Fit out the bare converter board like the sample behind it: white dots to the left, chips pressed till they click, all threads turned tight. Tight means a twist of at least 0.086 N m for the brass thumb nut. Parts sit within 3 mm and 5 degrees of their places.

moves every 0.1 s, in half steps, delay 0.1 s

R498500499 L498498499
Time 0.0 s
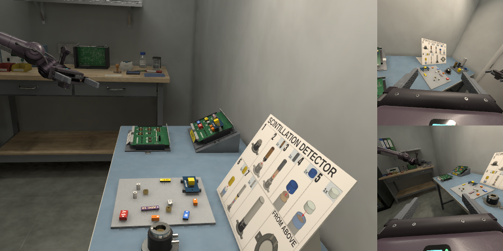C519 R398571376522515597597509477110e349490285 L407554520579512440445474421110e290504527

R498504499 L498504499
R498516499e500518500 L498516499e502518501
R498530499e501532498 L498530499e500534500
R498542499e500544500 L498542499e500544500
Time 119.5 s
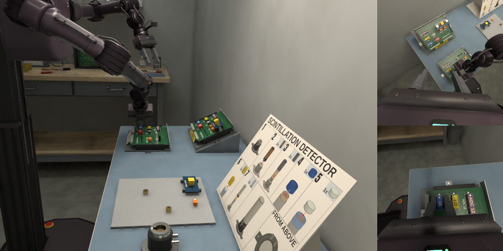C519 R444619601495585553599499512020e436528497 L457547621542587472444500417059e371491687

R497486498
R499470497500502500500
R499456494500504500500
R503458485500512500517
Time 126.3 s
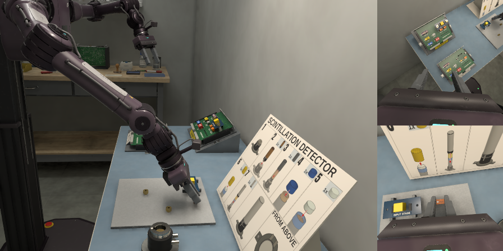C519 R507621449554584503505500400020e409515441 L457547621542587472445500417059e371491687

R483448537502498501500
R471458565
R464470584500498500500e492482490
R461476592
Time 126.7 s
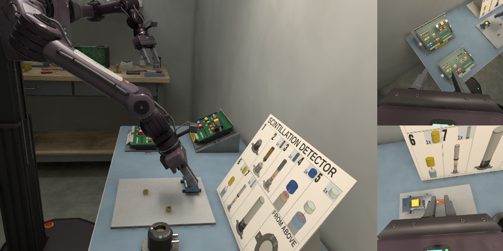C519 R503611459554584504506500400020e405510437 L457547621542587472445500417059e371491687

R459480595500498500500
R457484594
R457488594
R459490595500498500500
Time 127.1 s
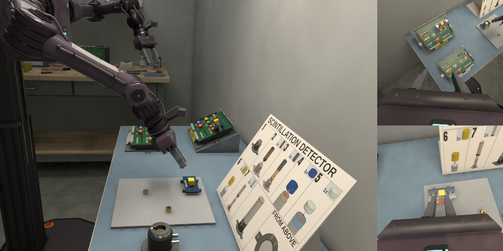C519 R494607480554584504507500400020e404510437 L457547621542587472445500417059e371492687

R459490598
R458492597
R459494595
R457496594500498500500e537520532
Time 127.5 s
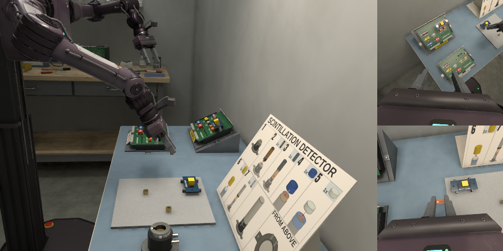C519 R485606501554584504508500400020e409514441 L457547621542587472445500417059e371492687

R457496594
R459496595
R457498594
R459498595500498500500
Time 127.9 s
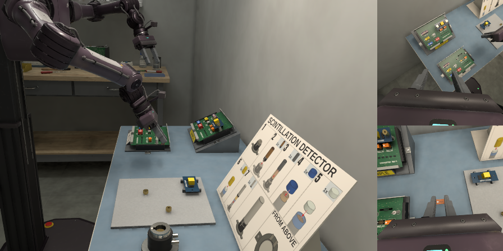C519 R476605523554584505509500400020e417520449 L457547621542587472445500417059e371491687

R459500595
R457502594
R458502592
R457504594500498500500
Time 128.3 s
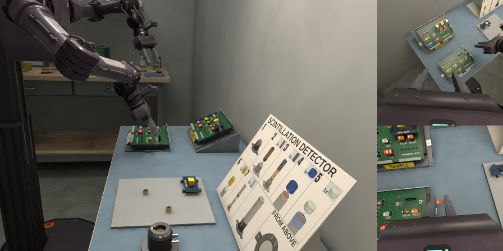C519 R467605544554584505510500400020e424531465 L457548621542587472445500417059e371491687

R457508594
R459510591
R466512573501498498500
R475512553
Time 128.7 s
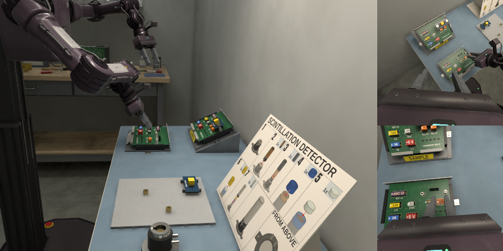C519 R458607564554584506511500401020e425541482 L457548622542587472445500417059e371491687

R486506524
R495500504
hold
hold
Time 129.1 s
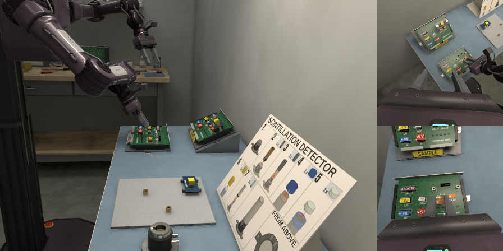C519 R456609570554584506512500401020e425542485 L457548621542587472445500417059e371491687

R498500499
hold
R506506499
R519520501
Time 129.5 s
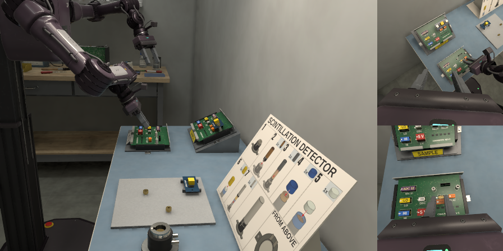C519 R456609570554584506512500401020e425542486 L457548621542587472445500417059e371491687

R523530498
R516532498
R506528499502500501500
R498520499
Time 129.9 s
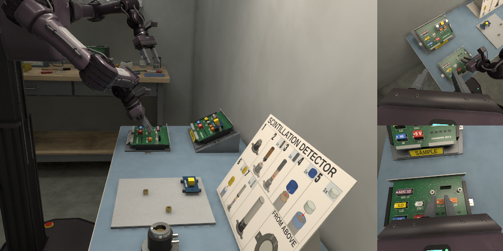C519 R460616570554584506512500401020e429538487 L457548621542587472445500417059e371491687

R498514496500500500500
R497512498
R498510499
R498508499
